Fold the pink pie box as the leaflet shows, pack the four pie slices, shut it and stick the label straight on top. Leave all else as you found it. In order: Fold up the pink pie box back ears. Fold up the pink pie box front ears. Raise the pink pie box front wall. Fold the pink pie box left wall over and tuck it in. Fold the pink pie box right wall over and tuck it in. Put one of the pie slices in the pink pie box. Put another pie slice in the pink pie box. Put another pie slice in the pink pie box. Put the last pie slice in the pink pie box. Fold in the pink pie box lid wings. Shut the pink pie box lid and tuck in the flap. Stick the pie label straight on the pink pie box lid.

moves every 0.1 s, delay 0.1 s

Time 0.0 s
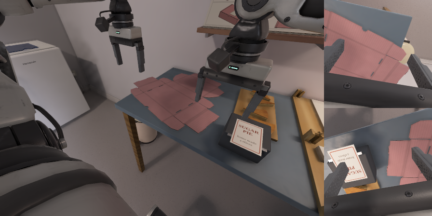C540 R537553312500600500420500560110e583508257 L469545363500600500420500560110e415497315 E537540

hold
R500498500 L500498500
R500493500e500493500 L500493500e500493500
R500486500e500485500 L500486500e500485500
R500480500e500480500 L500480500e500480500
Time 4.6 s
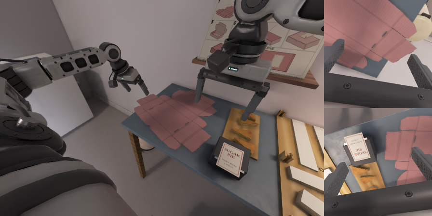C540 R537553312500600500420500560110e583508257 L472583379533592523417516553110e402537315 E537540

L550503499508511497500e519508517
L546501498508510497500e518504515
L543497497508510498500e518503514
L540496496507510499500e519501514
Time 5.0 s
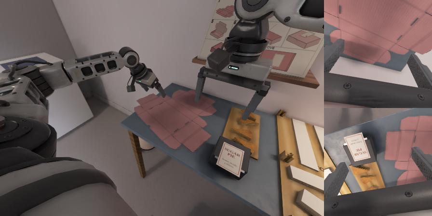C540 R537553312500600500420500560110e583507257 L493584378541587528427512568110e410541322 E537540

L536494496507509499500e517498512
L531493496507508499500e513496509
L526494495507507499500e513497508
L521495496506506499500e510497506
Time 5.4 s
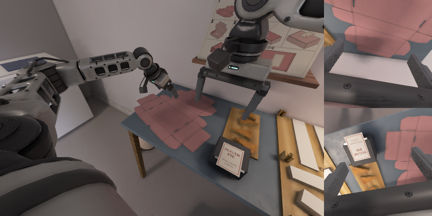C540 R537553312500600500420500560110e583507257 L508581377546583532437505578110e417540328 E537540

L516496497504505500500e508496505
L511496498503503500500e507497504
L507497499502502500500e503498502
hold
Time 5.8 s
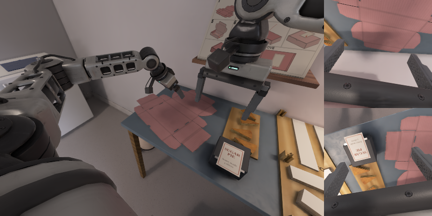C540 R537553312500600500420500560110e583507257 L515580375548581534442500582110e421539330 E537540

L500500500
hold
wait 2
B500500503
B500500510
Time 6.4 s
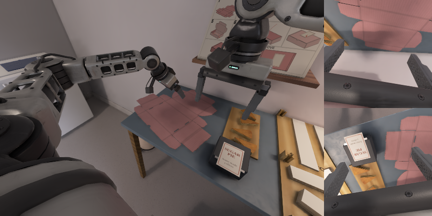C540 R537553312500600500420500560110e583507257 L515579375548581534443500582110e422538330 E537540

B500500518
B500500526
R499500500 L499500500 B500500534
B500500541
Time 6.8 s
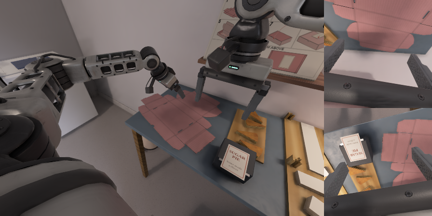C540 R537553312500600500420500560110e583507257 L515579375548581534443500582110e421538330 E537540

L499500500 B500500547
L499500500 B500500554
B500500560
R499500500 B500500565
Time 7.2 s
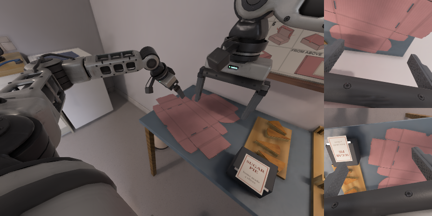C540 R537553312500600500420500560110e583507257 L515579375548581534443500582110e421538330 E537540

B500500569
B500500573
L499500500 B500500577
B500500580
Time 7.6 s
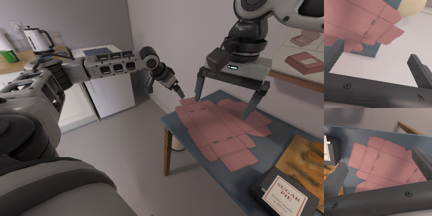C540 R537553312500600500420500560110e582507257 L515579375548581534443500582110e421538330 E537540

B500500582
B500500583
B500500584
B500500583
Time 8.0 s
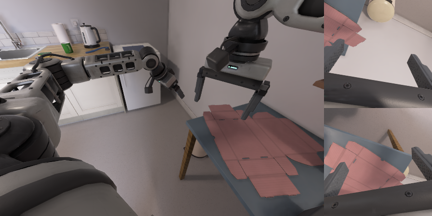C540 R537553312500600500420500560110e582507257 L514579375548581534443500582110e421538330 E537540

B500500582
R500500500 B500500580
B500500578
B500500575
